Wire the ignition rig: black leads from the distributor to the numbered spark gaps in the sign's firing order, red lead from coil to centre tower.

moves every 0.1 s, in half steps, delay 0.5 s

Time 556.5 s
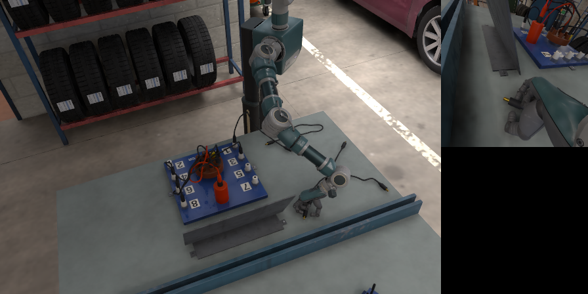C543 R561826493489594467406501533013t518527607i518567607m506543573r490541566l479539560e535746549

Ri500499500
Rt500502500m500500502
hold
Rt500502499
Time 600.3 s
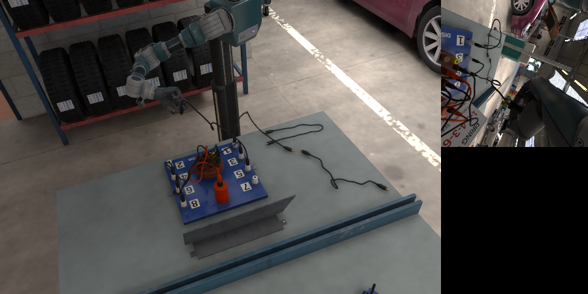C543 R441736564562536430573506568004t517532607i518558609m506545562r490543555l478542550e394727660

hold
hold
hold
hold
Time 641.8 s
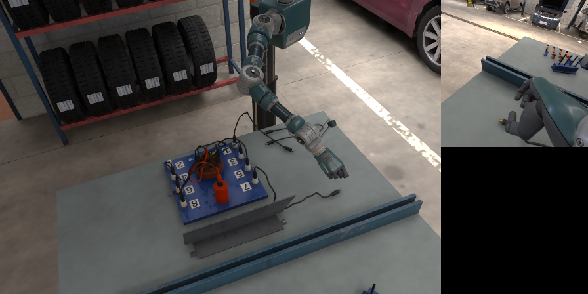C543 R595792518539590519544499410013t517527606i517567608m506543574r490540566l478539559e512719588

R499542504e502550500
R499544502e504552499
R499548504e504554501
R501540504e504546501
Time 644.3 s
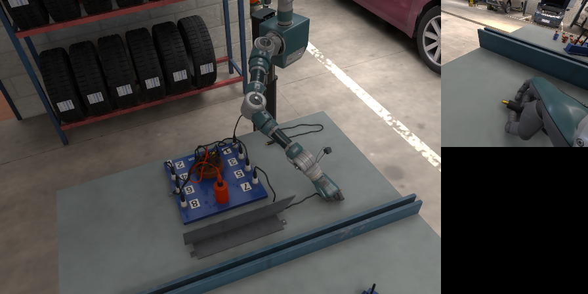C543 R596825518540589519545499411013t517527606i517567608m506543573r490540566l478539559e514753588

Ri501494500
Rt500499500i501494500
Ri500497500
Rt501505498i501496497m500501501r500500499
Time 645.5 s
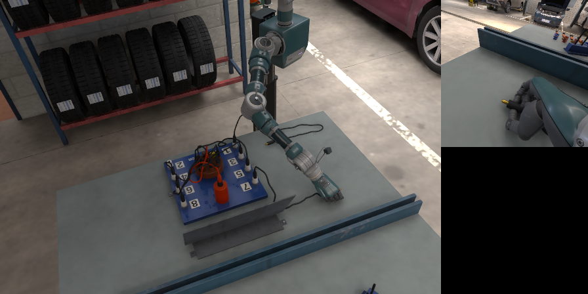C543 R596826518540589520545499411004t518531606i519556608m506544571r490540564l479540558e514753588

R499442504m500500497r500501497l500501498
R499440504t500506497l500501498e489468497
R499446502m500501498r500501498l500501498
R501460504
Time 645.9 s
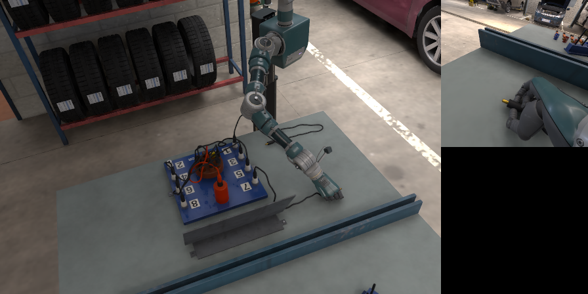C543 R596824518540589520545499411003t518533606i519557608m506544567r490540561l479540555e514752588

hold
Rt500506496r499502499l500500499
hold
hold
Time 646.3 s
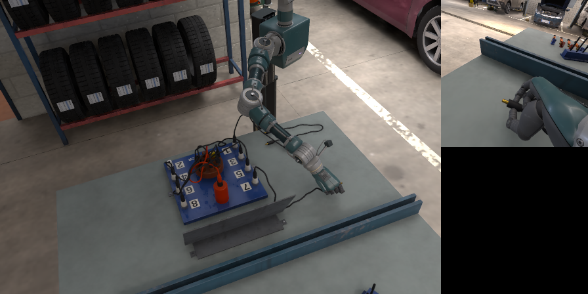C543 R595814518540589520545499411003t518532607i519558609m506544564r490541557l478541553e510746588

hold
R498474507
R494448510498500500500
R489418513495496505500
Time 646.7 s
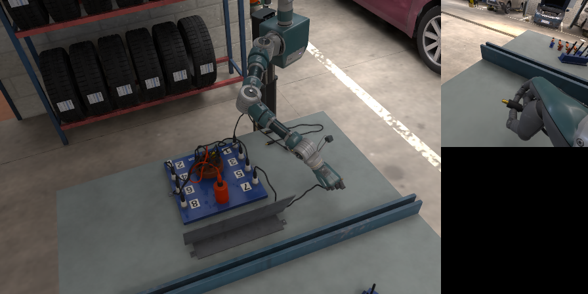C543 R595810518540589520545499411004t518532607i519558609m506545562r490542556l478542551e509744588

R485404520493492512500
R481398523489488521500t501508495i502488493
R478402526484484527500t501510494i502486492
R480414526481480530500t501511493i502485491
R480426526479480530500t501513492i502483490e491458504
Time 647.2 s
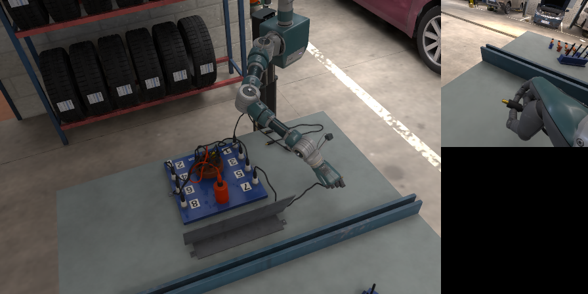C543 R595805518540589519545499411004t518532607i519558609m506545562r490543556l478542551e507742588

R482438525477480531500t502515491i502482488
R482442525476480529500i502481488
R482448525476480529500
R484450525476480527500i504482489
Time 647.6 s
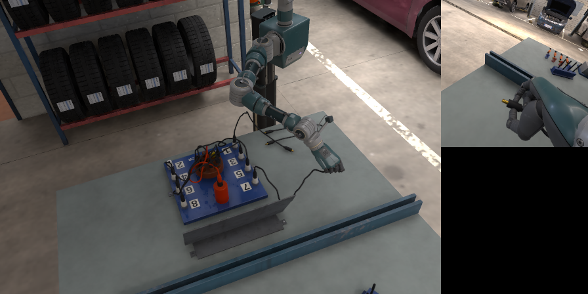C543 R591786522527595515552499415004t518532607i520558609m506545562r490543556l478542551e501733589

R484452527474480527500
R482454527473480525500
R482456527473482523500
R480460526472482521500
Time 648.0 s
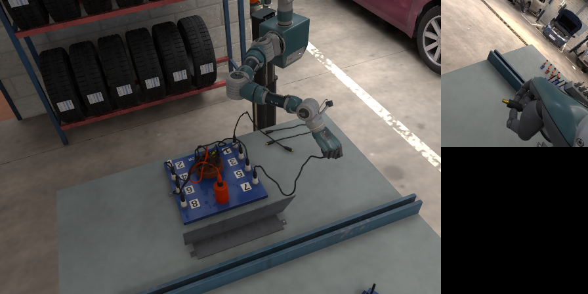C543 R586773526506600502564498423003t517533606i518557608m506545562r490543556l478542551e499726591

R480462528471480522500
R480462528471480522500
R480464528470480520500
R478464528470482518500
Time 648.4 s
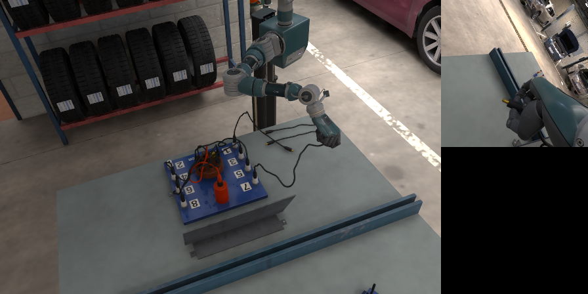C543 R582764530488598484574498433003t518533606i518557608m506545562r490543556l478542551e496723592

R476466529468480519500t501513492i504483490
R476466529467480517500t501511494i503485492
R474468529467480515500t501513492i504484490
R475468531467482515500t501514491i504482488
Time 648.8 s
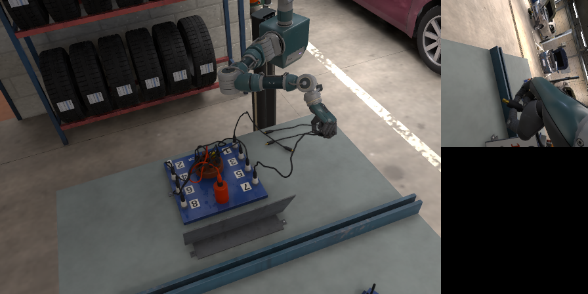C543 R577756534478590462583497444003t518533606i518557608m506545562r490543556l478542551e491723595

R473470532466482513500t500510494i503485492
R471470532466480511500t500507496i502488494
R467470533466480511500t500506496i502489494
R466470536466482511500t500505496i502489494
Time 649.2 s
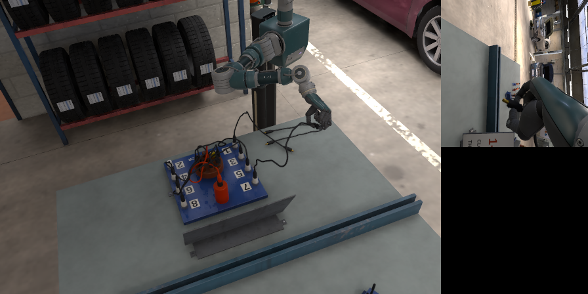C543 R572749538474576440590497456003t518533606i518557608m506545562r490543556l478542551e485724598

R468474535469484508500
R469480533472484505500
R473486525478488503500
R480490519484492502500t499506496
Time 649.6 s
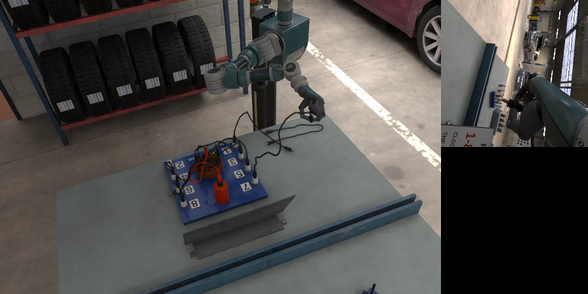C543 R567742543477557421595496469003t518533607i518557609m506545562r490543556l478542551e476728604

R490494511492496502500e487520520
hold
hold
hold
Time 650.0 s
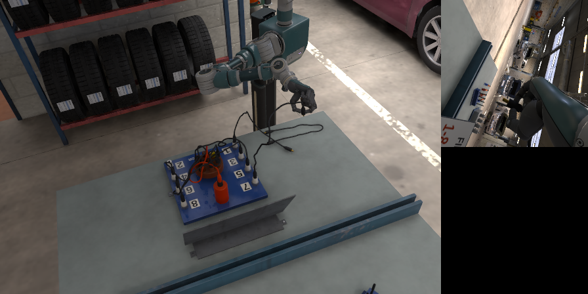C543 R560736549484537408598496482004t518533607i518558609m506545562r490543556l478542551e466734614

hold
hold
hold
R500500502
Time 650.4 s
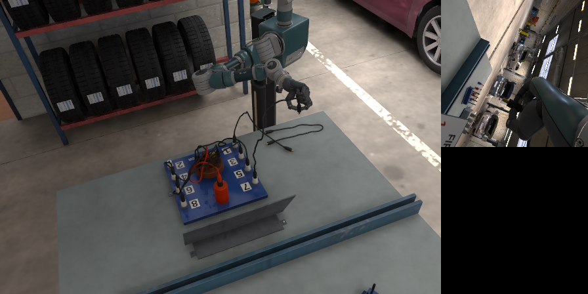C543 R557735551487530405599496486004t518532607i518558609m506545562r490543556l478542551e463738618

hold
hold
hold
hold
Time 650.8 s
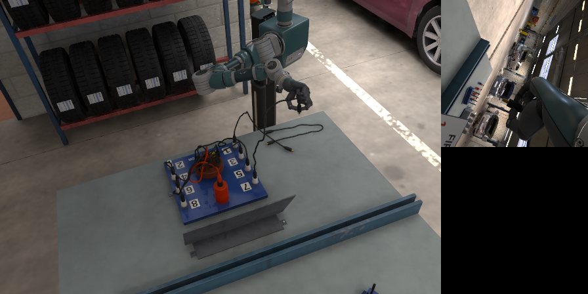C543 R557735551487530405599496486004t518532607i518558609m506545562r490543556l478542551e463738618

B498498498
B492491494
B482482487
B472472480
B464465473
B458459469
B454455467
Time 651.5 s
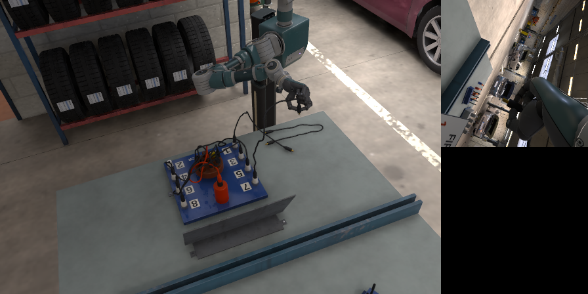C543 R557735551487530405599497485004t518532607i518558609m506545562r490543556l478542551e462738618

Rt498505496 B453454466
B455455466
B458459468
B463463472
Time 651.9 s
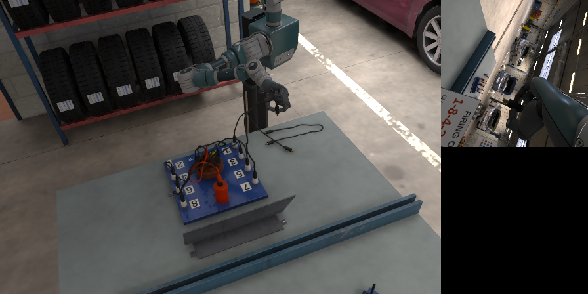C543 R530735552481530406598496479004t518532607i518558609m506545562r490543556l478542551e444738625

B470470478
R505498503498500500500 B479479484
B488489492
hold
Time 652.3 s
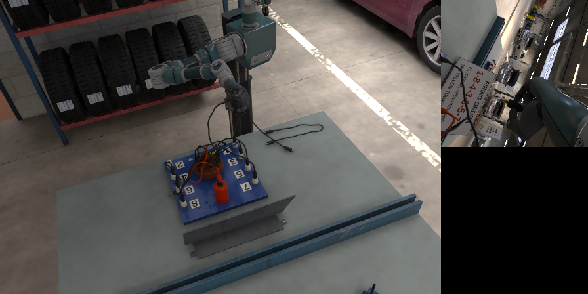C543 R489735557473530409595496470004t517533607i518558609m506545562r490543556l478542551e411738637

hold
hold
hold
hold
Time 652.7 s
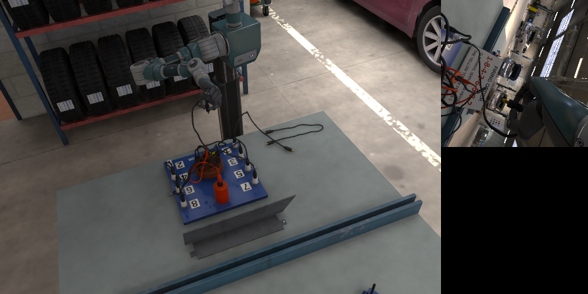C543 R464735562468529410594496465004t517533607i518558609m506545562r490543556l478542551e388738647

hold
hold
hold
hold
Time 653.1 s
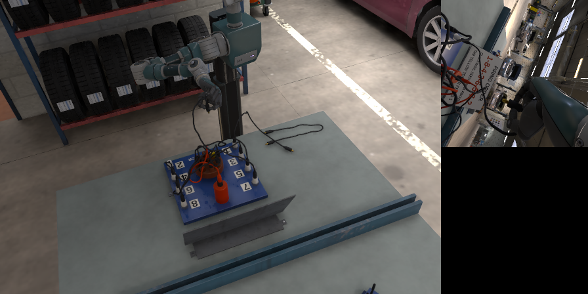C543 R466735562468529410594496465004t517533607i518558609m506545562r490543556l478542551e387738648

R498510509497494497500
R491522515494488491500
R482538519490480486500t499506496i503488493
R480548518487474483500t499505496
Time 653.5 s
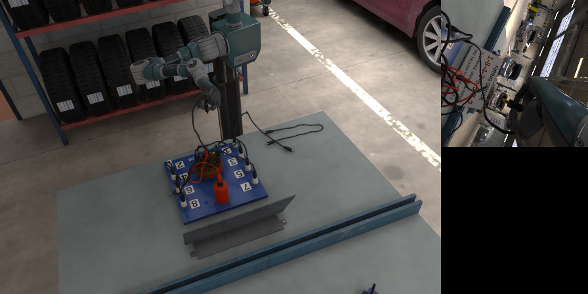C543 R465735562467529410594496465004t517533607i518558609m506545562r490543556l478542551e387738649

R475558515486468485500t499506496i501488493
R474562511487464489500t501508495
R471560507488460495500t503510494i497487492
R472556503489458499500t503509495
R473552501493458504500t502507495i503488493
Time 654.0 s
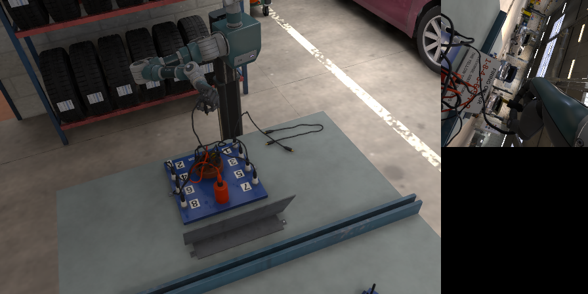C543 R463739563476527407596490472004t517533607i520558609m506545562r490543556l478542551e384742657

R477548500496460507500t501505496i502489495
R480544501499460511500i500490495
R478544502501460512500
R476544502503460514500
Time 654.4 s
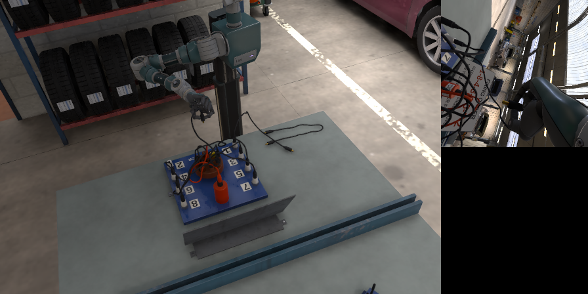C543 R458751565500520402598481496003t516533607i518557608m506545562r490543556l478542551e381746674

R474546504505460513500i502489494
R474550504505460513500t500507495i502487493
R476552504506462515500t501509494i503486492
R488550495505466513500t501511493i501484490
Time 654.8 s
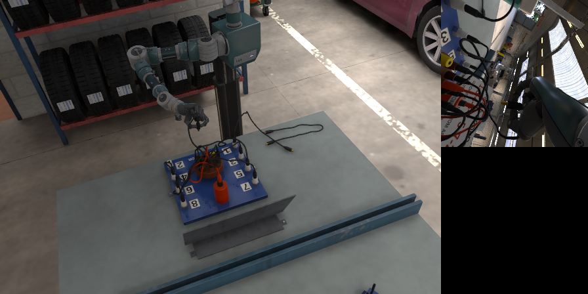C543 R454760565527516405596486524003t516533607i520558609m506545562r490543556l478542551e380732673

R502546483505472511500t502513492i501483489
R516534475504482507500t501512493i503484490
R522520474t501507496i502488494
R517506485t501505497i501490495
